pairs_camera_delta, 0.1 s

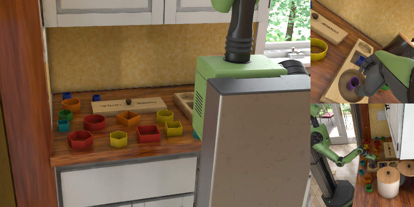R 228 11 1605, -5 91 40, -18 -40 90, 40, tips 15 19 125, 24 74 125, 6 74 125, -10 40 66. Base. Camera 710, 2 -92 -39

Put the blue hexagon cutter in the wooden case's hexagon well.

position x=+31 y=-12 z=+1 rotation rx=-0.2 ry=+4.9 rz=+1.5 grip=+1 thumb thumb_x=+0 thumb_y=+0 thumb_z=+0 index index_x=+0 index_y=+0 index_z=+0 middle middle_x=+0 middle_y=-1 middle_z=+0 ring ring_x=+0 ring_y=+0 ring_z=+0
